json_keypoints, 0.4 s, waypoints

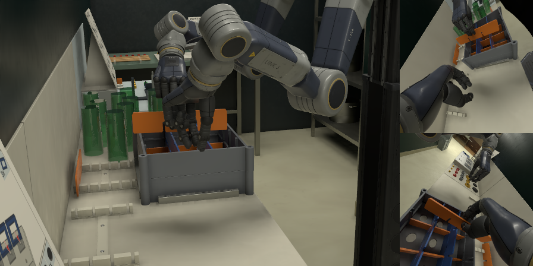R 461 58 181, 2 17 -99, 15 97 17, 0, tips 15 41 123, 23 55 125, 6 55 124, -10 42 56, -22 42 51. L 466 334 191, -1 0 -100, -43 90 0, 15, tips 15 -32 125, 24 -62 126, 7 -62 126, -10 -40 66, -22 -39 60. Base. Camera 609 1262 475, -15 -95 -27, -99 17 -3
{"right": {"points": [458.3, 38.4, 298.9, 459.4, 48.6, 178.9, 462.4, 68.1, 182.3], "thumb": [15.3, 40.8, 122.7], "index": [23.3, 54.9, 124.7], "middle": [6.0, 55.1, 124.3], "ring": [-10.5, 42.2, 55.9], "little": [-22.0, 41.8, 50.5]}, "left": {"points": [466.5, 334.2, 311.3, 458.4, 350.0, 191.3, 473.4, 318.3, 191.3], "thumb": [15.3, -31.9, 124.5], "index": [23.9, -61.6, 125.8], "middle": [6.5, -62.3, 125.7], "ring": [-9.8, -40.1, 65.7], "little": [-21.6, -38.8, 59.9]}, "base": [0.0, 0.0, 0.000]}

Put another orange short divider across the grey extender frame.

{"right": {"points": [437.4, 48.3, 288.3, 437.1, 58.1, 168.3, 437.0, 77.9, 171.5], "thumb": [16.4, 51.8, 118.8], "index": [22.6, 49.2, 122.9], "middle": [6.0, 50.7, 121.8], "ring": [-10.7, 42.4, 55.7], "little": [-21.6, 41.8, 50.5]}, "left": {"points": [466.6, 334.3, 311.0, 458.7, 349.6, 191.0, 473.7, 318.4, 191.1], "thumb": [15.0, -32.3, 124.0], "middle": [6.5, -62.2, 125.8], "ring": [-9.8, -40.0, 65.4], "little": [-21.3, -38.7, 59.3]}, "base": [0.3, 0.2, -0.001]}
